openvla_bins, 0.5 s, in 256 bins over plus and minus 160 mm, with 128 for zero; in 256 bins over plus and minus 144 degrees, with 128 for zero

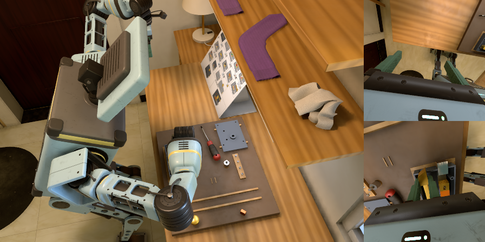R 26 184 1227, 8 63 77, -98 18 -5, 19. L -148 -338 1352, 7 63 78, 13 77 -63, 110. Base. Camera 1152, -7 -63 -78

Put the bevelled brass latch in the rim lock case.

130 133 133 128 128 128 23 128 128 128 128 128 128 255 128 128 128
